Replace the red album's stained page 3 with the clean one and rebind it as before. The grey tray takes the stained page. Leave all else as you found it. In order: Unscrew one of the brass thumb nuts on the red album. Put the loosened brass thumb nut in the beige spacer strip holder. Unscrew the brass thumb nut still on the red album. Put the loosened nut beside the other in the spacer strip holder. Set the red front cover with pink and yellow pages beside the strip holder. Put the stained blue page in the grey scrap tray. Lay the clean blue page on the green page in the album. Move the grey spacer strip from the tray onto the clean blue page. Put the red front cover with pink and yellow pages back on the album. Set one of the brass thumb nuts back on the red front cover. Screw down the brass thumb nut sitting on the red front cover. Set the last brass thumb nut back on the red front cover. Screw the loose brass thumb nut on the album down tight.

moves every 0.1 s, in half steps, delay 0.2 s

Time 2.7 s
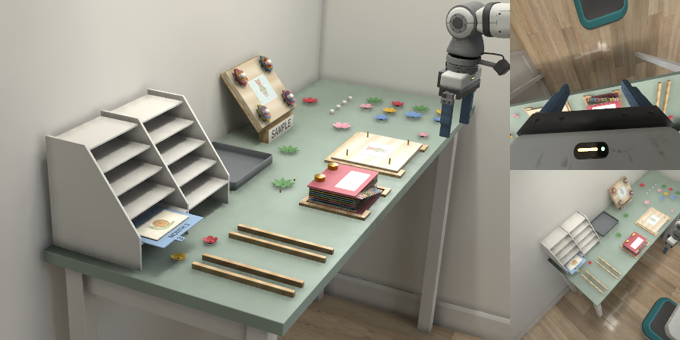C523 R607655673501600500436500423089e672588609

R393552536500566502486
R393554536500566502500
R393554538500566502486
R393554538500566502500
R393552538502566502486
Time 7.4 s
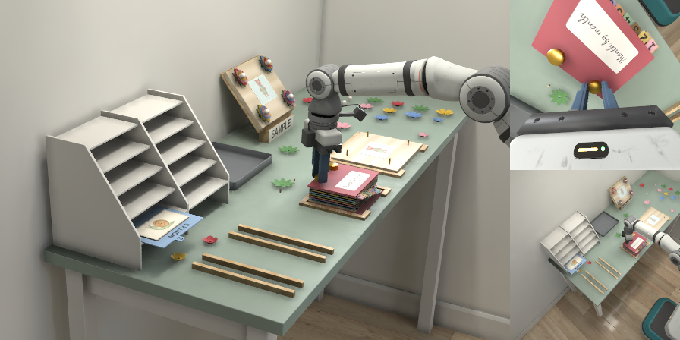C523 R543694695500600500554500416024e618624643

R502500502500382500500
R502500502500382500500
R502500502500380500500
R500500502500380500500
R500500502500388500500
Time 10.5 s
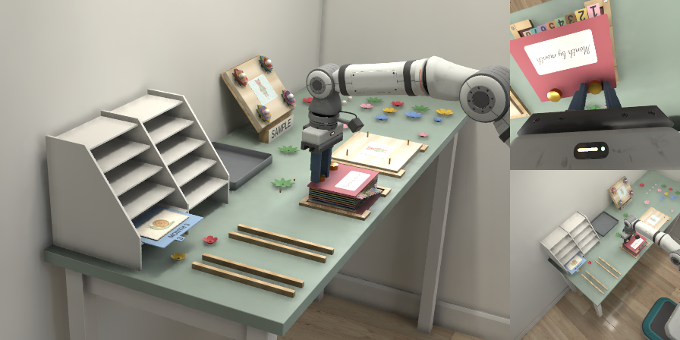C523 R543694696500600500420500441031e618624643

R500500500500624500500
R500500500500624500500
R500498500500622500500
R500498500500622500500
R500500500500622500500
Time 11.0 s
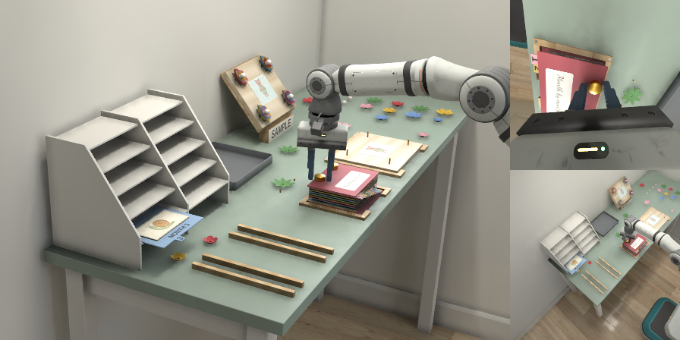C523 R543694696500600500407500536031e618624643

R502500498500624500500
R502500498500624500500
R500498500500622500500
R500500500500622500500
R500500500500600500469
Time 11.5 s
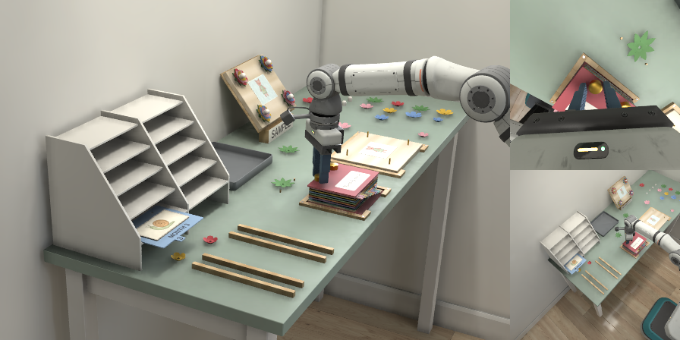C523 R543694695500600500492500600031e618624643

R500500500500554500500
hold
hold
R500500500500478500500
R500500500500430500500
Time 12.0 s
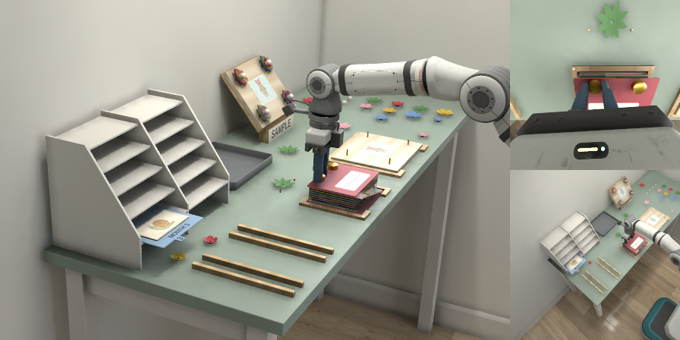C523 R543694695500600500537500593023e618624643

R500500500500392500500
R500500500500380500500
R500500500500378500500
R500500500500376500500
R500500500500376500500
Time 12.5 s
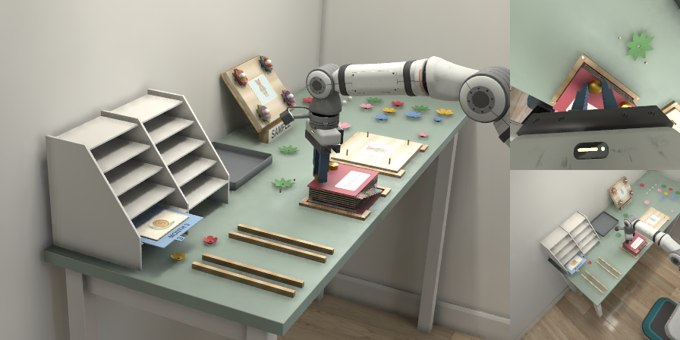C523 R543694696501600500442500582023e618624643

R500500500500378500500
R500500500500378500500
R502500500500376500500
R502500500500376500500
R502500500500378500500
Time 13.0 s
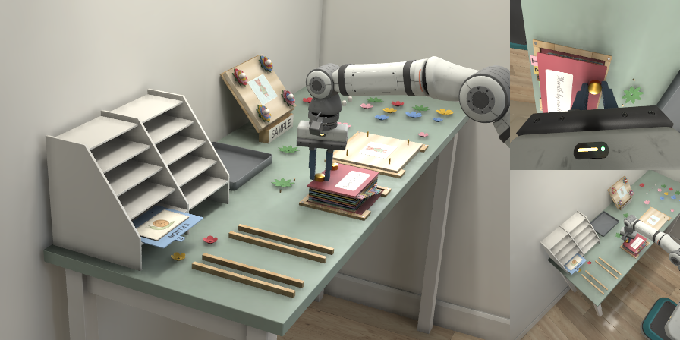C523 R543694696500600500400500495023e618624643

R502500500500378500500
R502500500500376500500
R502500500500376500500
R502500500500378500500
R502500500500378500500
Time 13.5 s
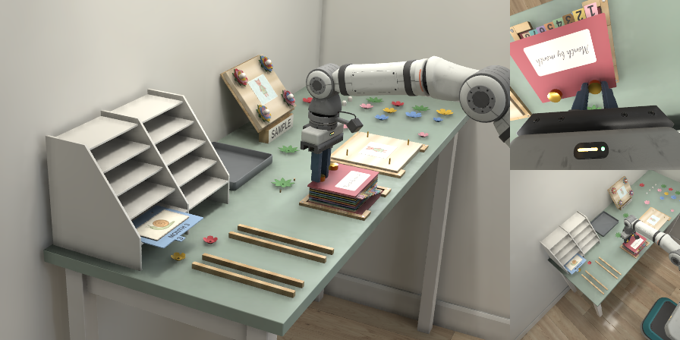C523 R543694696500600500461500408023e618623643

R502500500500376500500
R502500500500376500500
R502500500500378500500
R502500502500378500500
R502500502500376500500
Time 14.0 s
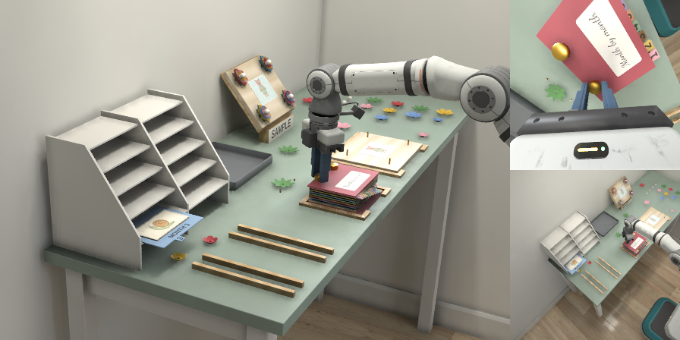C523 R543694695500600500566500425023e618623643

R502500502500376500500
R502500502500378500500
R502500502500378500500
R500500502500378500500
R500500502500400500500
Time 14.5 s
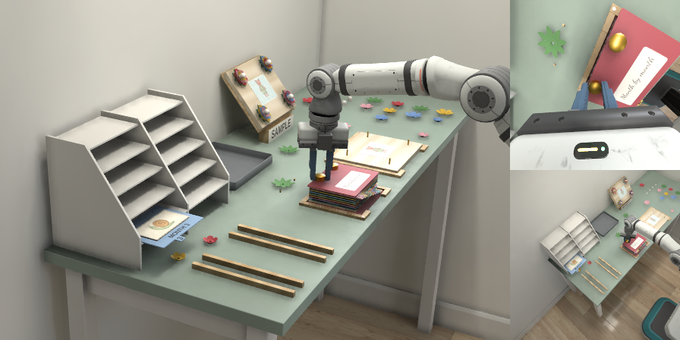C523 R543694695500600500596500526023e618623643

R500500502500446500500
hold
R500500502500498500500
hold
hold
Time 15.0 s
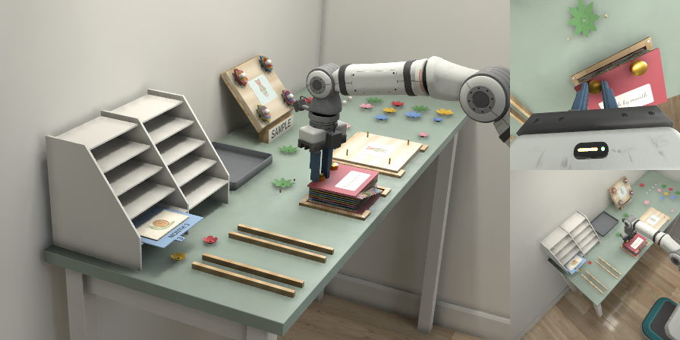C523 R543694695500600500574500567023e618624643

R500500502500500500510
R500500502500500500508
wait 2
R500498498500506500500
R500498498500546500500
R500500500500592500500
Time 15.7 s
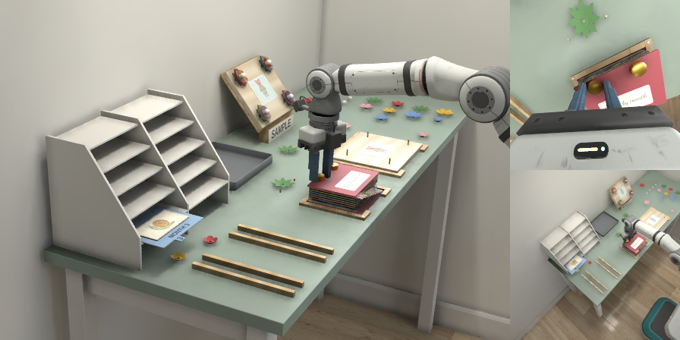C523 R543694696500600500574500567031e618624643

R502500500500618500500
R502500500500622500500
R500498500500622500500
R500498500500622498500
R500500500500624498500
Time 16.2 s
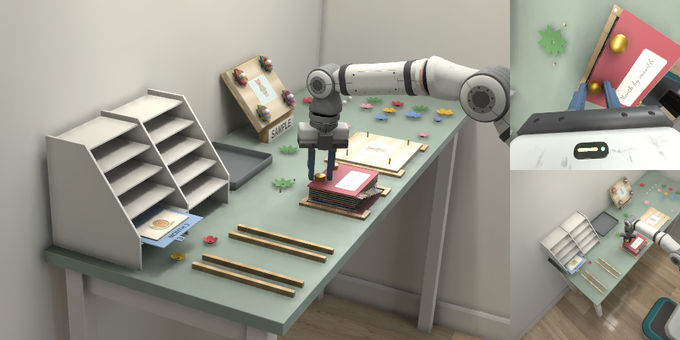C523 R544694695500600500599500485031e618623643

R500500500500624500500
R500500500500622500500
R500498500500622500500
R500500500500624500500
R500500498500624500500
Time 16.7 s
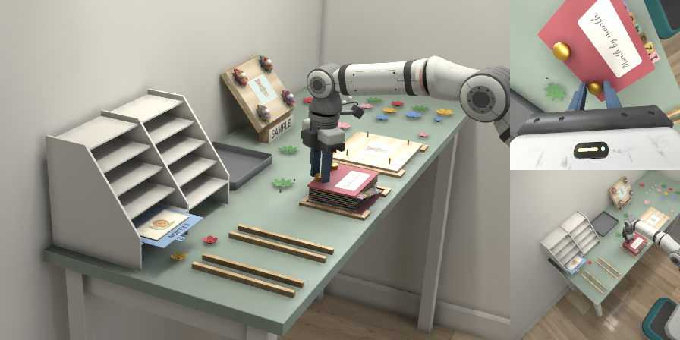C523 R543694696500600500530500405031e618624643

R502500500500622500500
R500498500500622500500
R500498500500624500500
R500500500500624500500
R500500500500622500500
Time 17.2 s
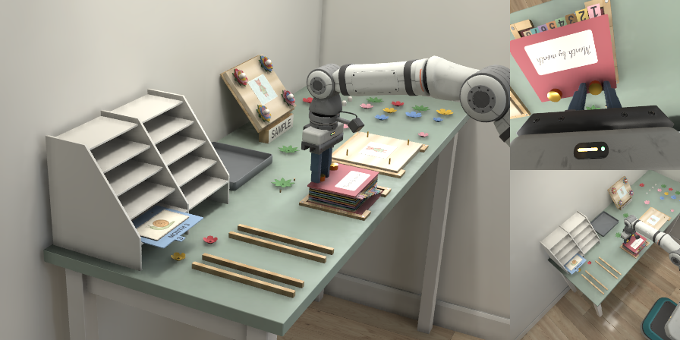C523 R543694696500600500427500432031e618623643

R500500500500622500500
R500500500500622500500
R500500500500624500500
R502498500500624500500
R502498500500622500500
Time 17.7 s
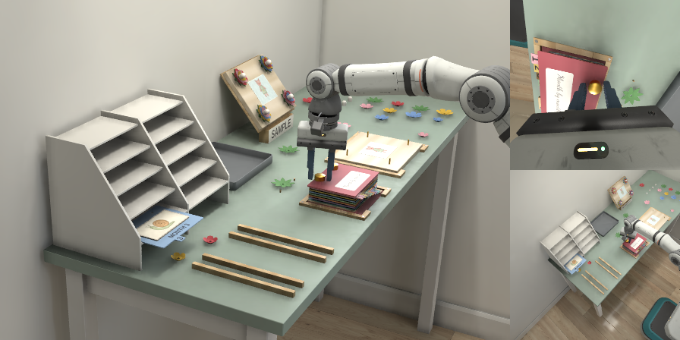C523 R543694696501600500411500546031e618624643

R500500500500622500500
R500500500500624500500
R500500498500624500500
R502498498500616500469
R500500500500578500500
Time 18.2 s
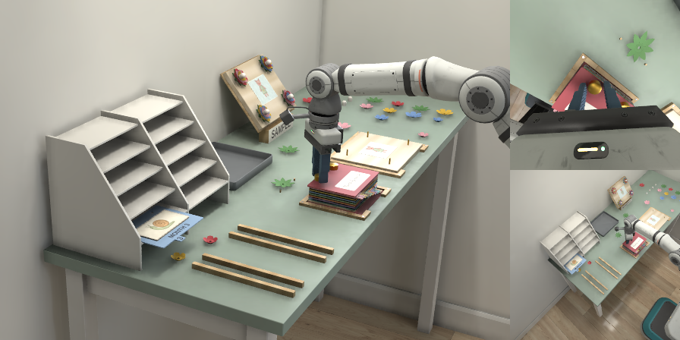C523 R543694696501600500492500600031e618624643

hold
R500500500
hold
hold
R500500500500496500500
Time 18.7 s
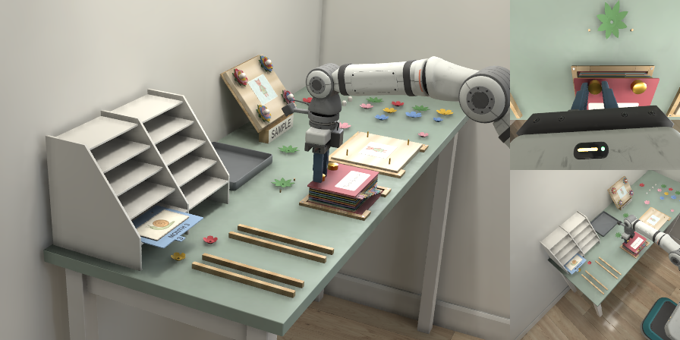C523 R543694695501600500537500593024e618624643

R500500500500456500500
R500500500500408500500
R500500500500382502500
R500500500500378502500
R500500500500378500500
R500500500500378500500
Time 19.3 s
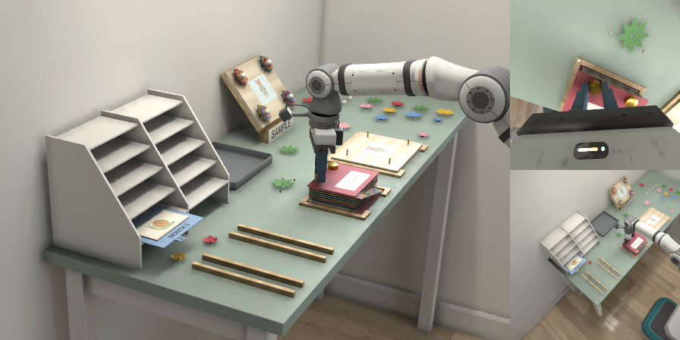C523 R543694696500600500472500596024e618624643

R500500500500376500500
R502500500500376500500
R502500500500378500500
R502500500500378500500
R500500500500376500500
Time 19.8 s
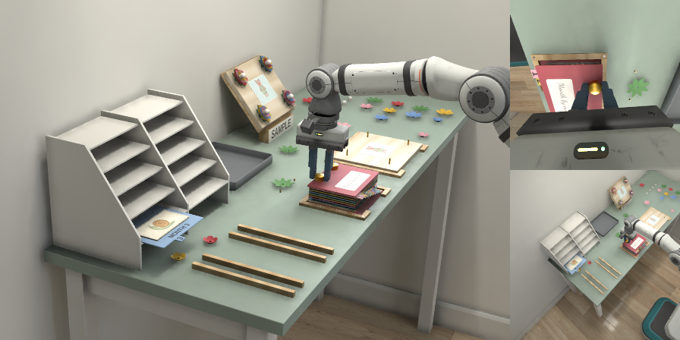C523 R543694696500600500401500517024e618624643

R500500500500376500500
R500500500500378500500
R502500500500378500500
R502500500500376500500
R502498500500376500500
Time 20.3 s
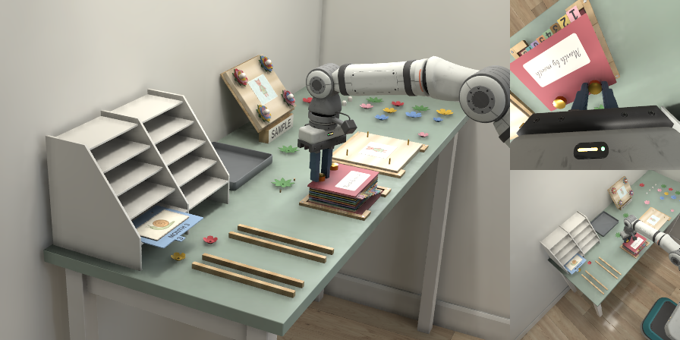C523 R543694696500600500441500419024e618624643

R500500500500376500500
R502500500500378500500
R502500500500378500500
R500500500500376500500
R500500500500376500500
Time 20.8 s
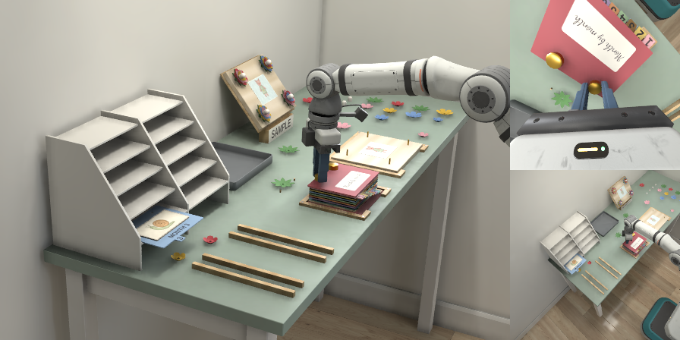C523 R543694695500600500547500412024e618623643

R500500500500378500500
R500500502500378500500
R500500502500376500500
R500500502500376500500
R500500500500382500500
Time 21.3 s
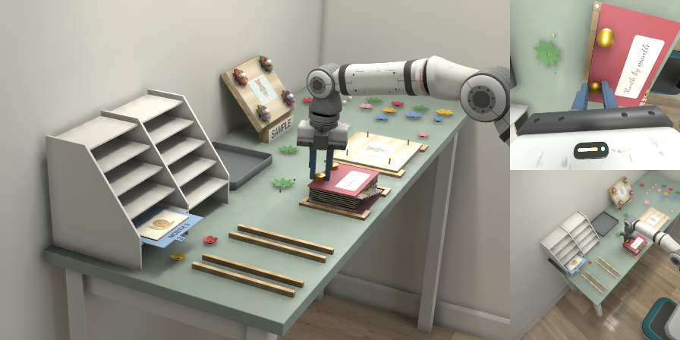C523 R543694695500600500599500516024e618623643

R500500500500422500500
R500500500500468500500
hold
hold
R500500500500500500510
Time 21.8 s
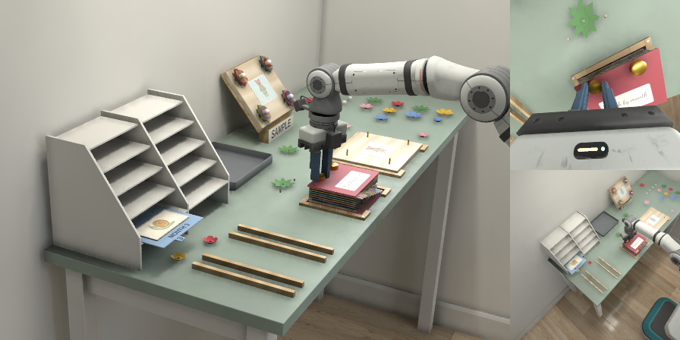C523 R543694695500600500574500567024e618623643

R500500500500500500507
hold
hold
R500498500500506500500
R500498500500546500500
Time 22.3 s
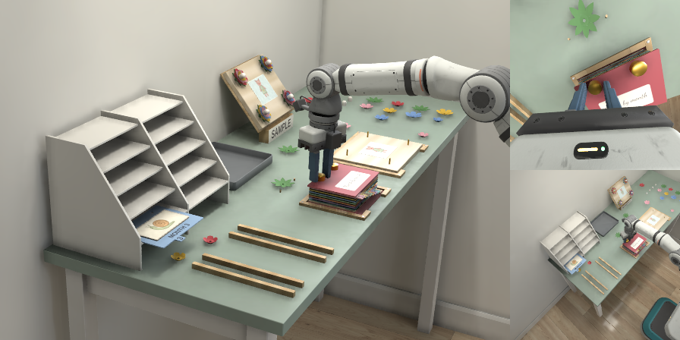C523 R543694695500600500575500567031e618623643

R502500500500592500500
R502500500500616500500
R500498500500622500500
R500498500500624500500
R500500500500624500500
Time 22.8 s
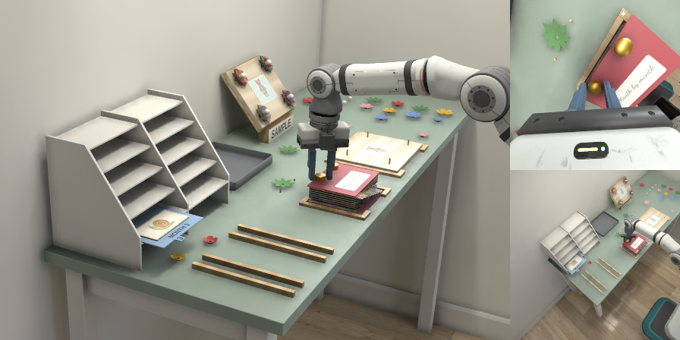C523 R543694696500600500600500496031e619623643

R500500500500622500500
R500500500500622500500
R500500500500622500500
R500498500500624500500
R500498500500624500500
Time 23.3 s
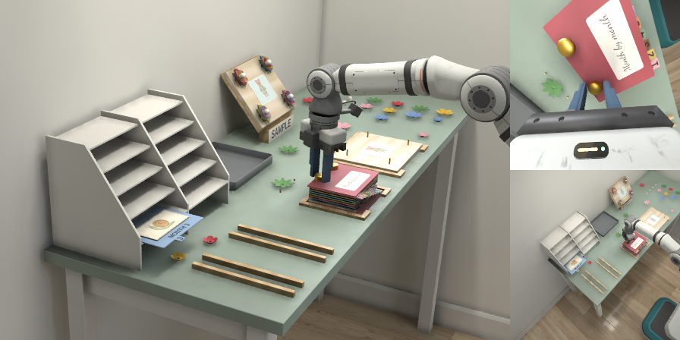C523 R543694696500600500530500405031e618623643

R500500500498622500500
R500500500498622500500
R502500500500624500500
R502500498500624500500
R500500498500622500500
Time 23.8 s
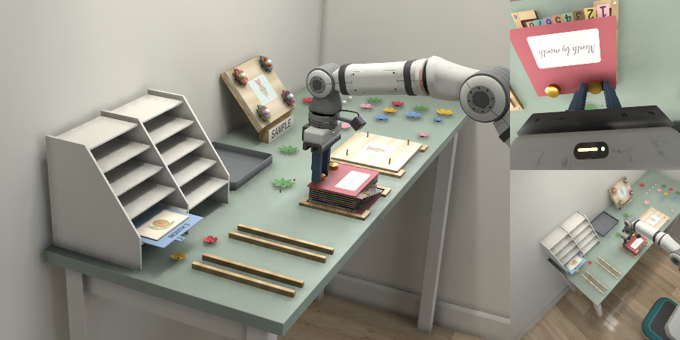C523 R543694696500600500435500424031e618623643

R500498500500622500500
R500498500500622500500
R500498500500624500500
R500500500500624500500
R500500500500622500500
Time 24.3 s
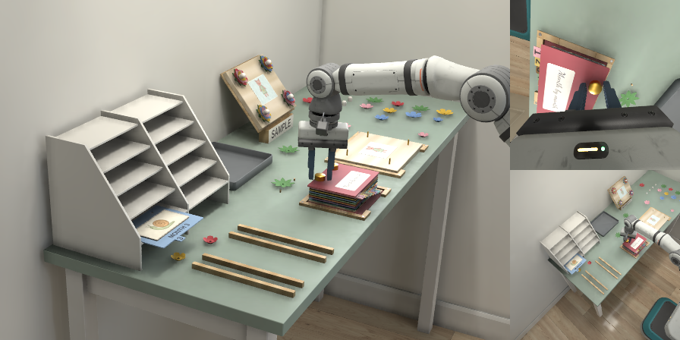C523 R543693695500600500403500525031e618623643

R502500500500622500500
R500500500500624500500
R500500500500624500500
R500500500500622500500
R502500500500616500469
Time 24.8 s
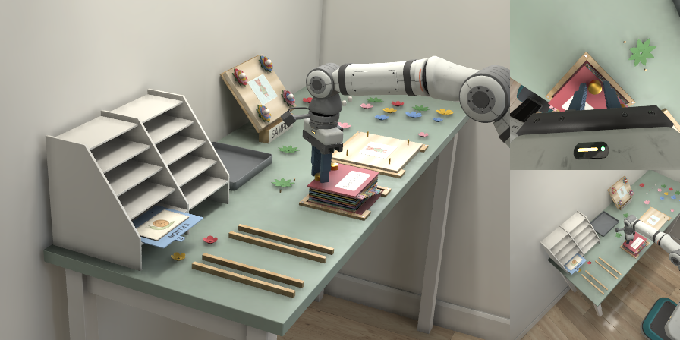C523 R543694696501600500481500598031e618624643

R500500500500578500500
R500498500500532500500
hold
R500498500500494500500
R500498500500454500500
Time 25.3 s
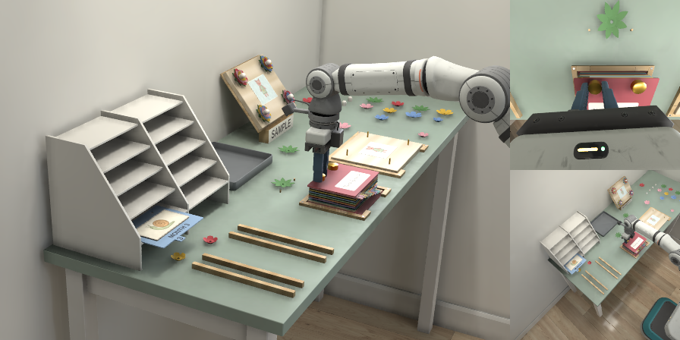C523 R543694695501600500537500593024e618624643

R500498500500408500500
R500498500500384502500
R500498500500378502500
R500498500500378500500
R500498500500378500500
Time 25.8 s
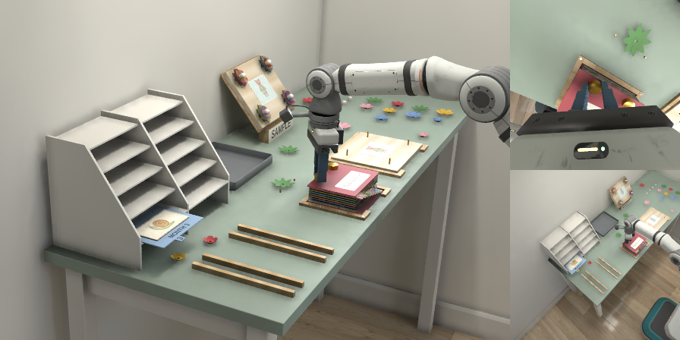C523 R543694696500600500452500588024e618623643

R500498500500376500500
R500498500500376500500
R502498500500376500500
R502498500500378500500
R502498500500378500500
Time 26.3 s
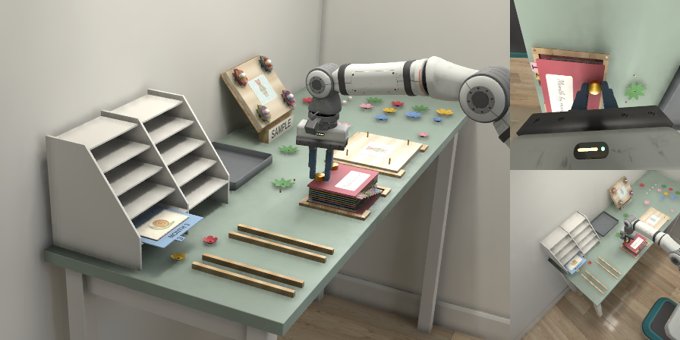C523 R543694696500600500400500506024e618624643

R500498500500376500500
R500498500500376500500
R502498500500378500500
R502498500500378500500
R502498500500376500500
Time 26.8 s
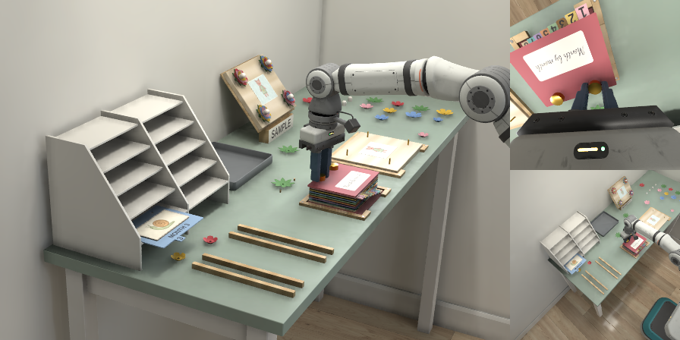C523 R543694695500600500461500408024e618623643

R502498500500376500500
R502498500500378500500
R502498500500378500500
R502498502500376500500
R500498502500376500500
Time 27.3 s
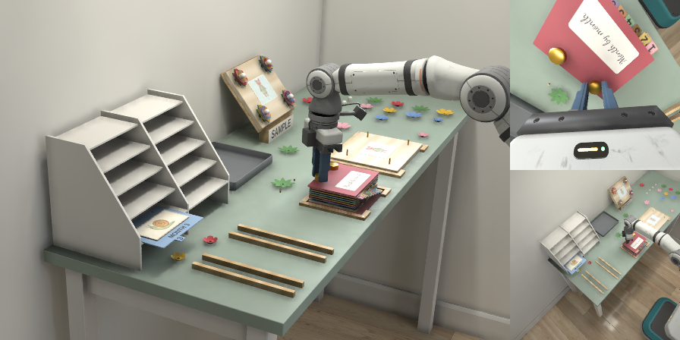C523 R543694695500600500557500418024e618623643

R500498502500378500500
R502498502500378500500
R502498502500376500500
R502498502500376500500
R500498502500382500500
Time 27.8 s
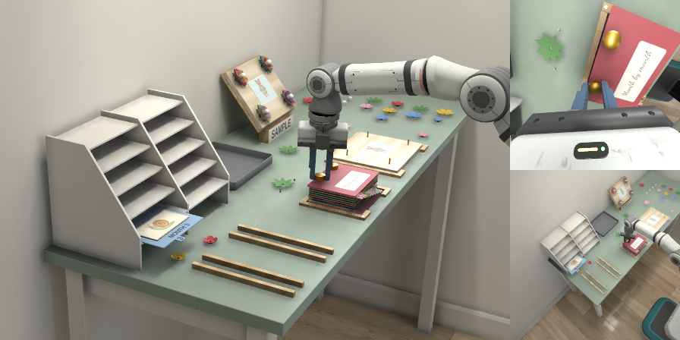C523 R543693695500600500599500516024e618623643

R500498502500422500500
hold
R500500500500494500500
hold
hold
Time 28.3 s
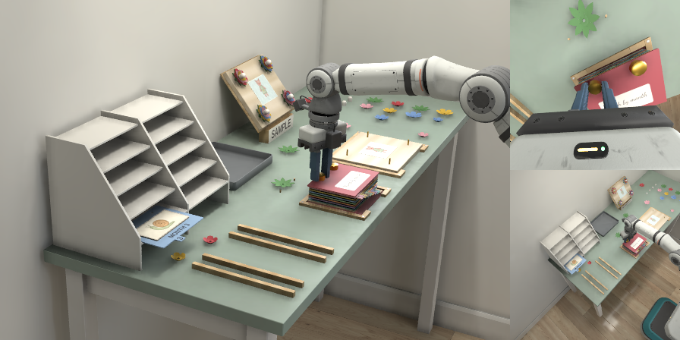C523 R543693695500600500574500567024e618624643

R500498500500502500510
R500498500500502500507
hold
R502500500500500500500
R502500500500504500500
R500500500500542500500
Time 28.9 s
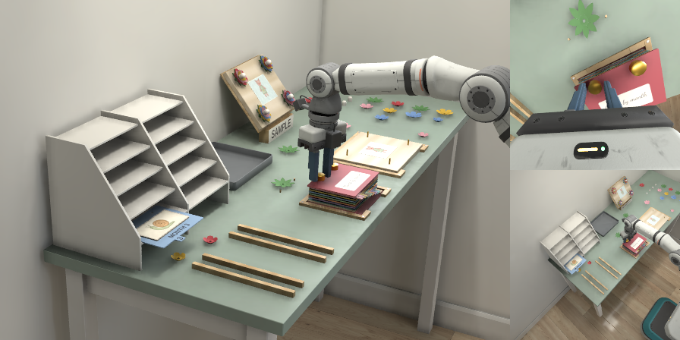C523 R543693695500600500575500566031e618623643

R500500500500588500500
R500500500500612500500
R500498500500618500500
R500498500500618500500
R500500500500618500500
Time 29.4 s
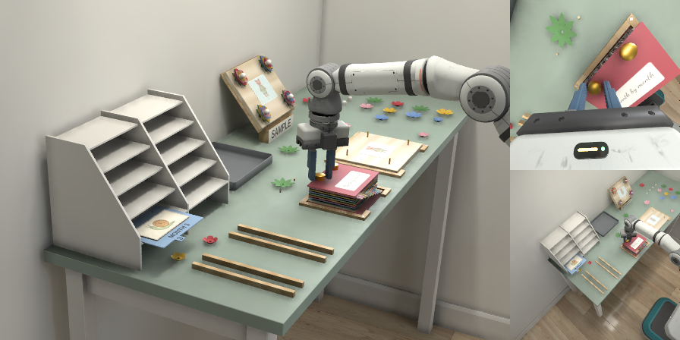C523 R543693696500600500600500499031e618623643

R500500500500618498500
R500500500500618498500
R500500500500618500500
R502500500500618500500
R502498500500618500500
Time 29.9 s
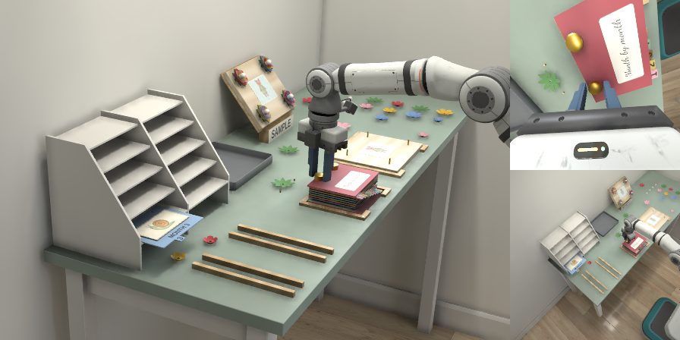C523 R543693696501600500556500417031e618624643

R500500500500618500500
R500500498500618500500
R500500498500618500500
R500498500500618500500
R500498500500618500500
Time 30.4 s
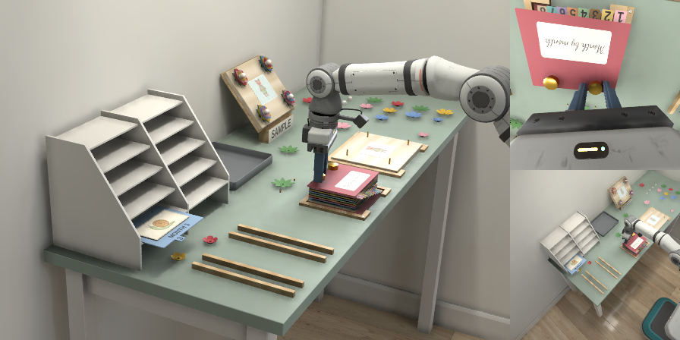C523 R543694695500600500454500411031e618623643

R500500500500618500500
R500500500500618500500
R500500500500618500500
R502498500500618500500
R502500500500618500500
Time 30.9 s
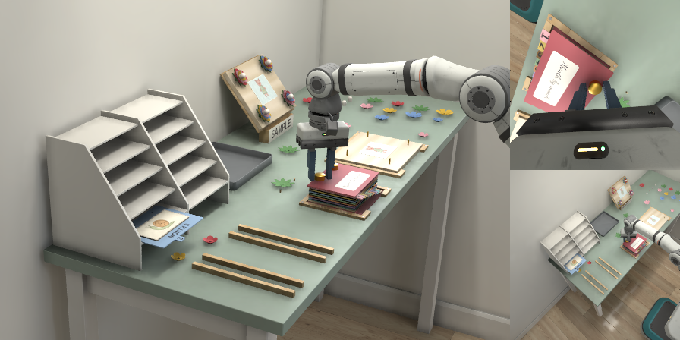C523 R543693696500600500400500509031e618624643

R500500500500614500469
R500500500500576500500
R500498500500530500500
hold
R500498500500494500500
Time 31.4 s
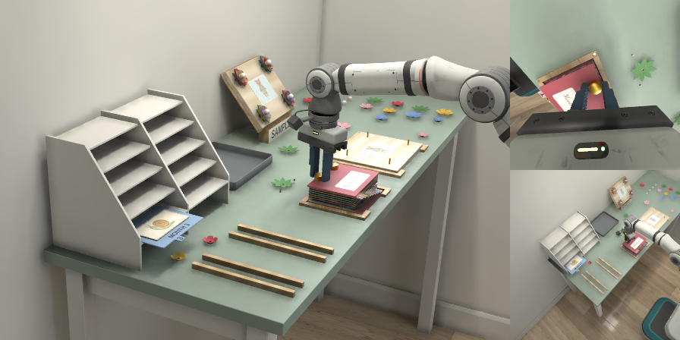C523 R543693696501600500435500576024e618624643

R500498500500456500500
R500498500500412500500
R500498500500388500500
R502498500500384500500
R502498500500382500500
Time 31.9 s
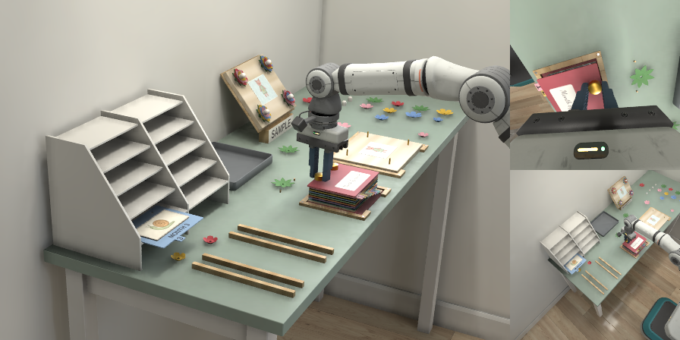C523 R543693696501600500410501543024e618624643

R502498500500382500500
R500498500500382500500
R500498500500382500500
R500498500500382500500
R502498500500382500500
